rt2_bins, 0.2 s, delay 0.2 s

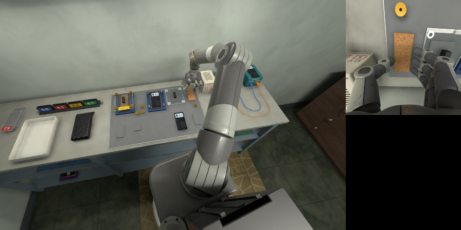R 666 -276 69, 0 2 -100, 19 98 2, 45, tips 0 -35 176, 30 32 178, 0 33 178, -30 33 178. Camera 5 131 894, 50 -20 -84, -36 -93 0

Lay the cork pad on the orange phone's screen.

0 128 128 121 128 127 128 180 128 128 128 128 128 128 128 128 128 128 128 128
